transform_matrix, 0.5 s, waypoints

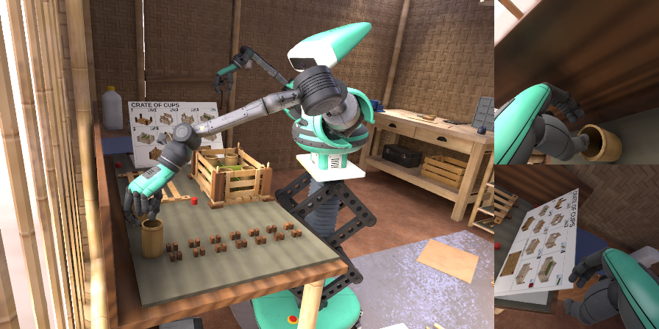R 388 -423 334, 0 0 -100, 100 1 0, 24, tips 15 27 124, 24 67 125, 6 66 126, -10 40 66, -21 39 60. L 630 465 122, 1 1 -100, -85 -52 -1, 24, tips 15 -27 124, 23 -66 125, 6 -66 126, -10 -40 66, -21 -39 59. Base. Camera 507 1180 512, -15 -93 -32, -99 14 8
right matrix: -0.006 1.000 0.000 0.388 1.000 0.006 0.001 -0.423 0.001 0.000 -1.000 0.334; gripper: 0.024; thumb: 0.015 0.027 0.124; index: 0.024 0.067 0.125; middle: 0.006 0.066 0.126; ring: -0.010 0.040 0.066; little: -0.021 0.039 0.060
left matrix: 0.525 -0.851 0.010 0.630 -0.851 -0.524 0.011 0.465 -0.004 -0.015 -1.000 0.122; gripper: 0.024; thumb: 0.015 -0.027 0.124; index: 0.023 -0.066 0.125; middle: 0.006 -0.066 0.126; ring: -0.010 -0.040 0.066; little: -0.021 -0.039 0.059
base: 0.000 0.000 0.000

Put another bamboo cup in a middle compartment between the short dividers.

right little: -0.021 0.040 0.060
left matrix: 0.524 -0.852 0.010 0.630 -0.852 -0.524 0.012 0.465 -0.005 -0.015 -1.000 0.091; index: 0.023 -0.067 0.125
